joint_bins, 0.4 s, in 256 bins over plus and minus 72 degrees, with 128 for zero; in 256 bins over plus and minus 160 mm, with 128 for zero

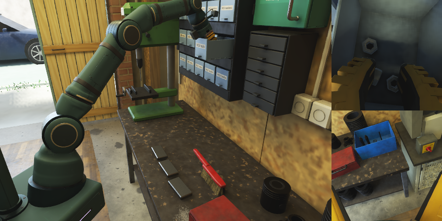R joints 17 -8 -6 131 65 40 67, 458 -254 1238, 68 55 -48, 60 -80 -6, 87. L joints 54 21 -13 42 9 70 157, 351 794 1357, 38 37 -85, 70 -71 0, 29. Torso joints 176. Camera 615 -230 1500, -40 82 -40, 90 43 -2

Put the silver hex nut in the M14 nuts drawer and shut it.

128 128 128 128 128 128 128 254 127 123 128 131 129 125 127 81 128
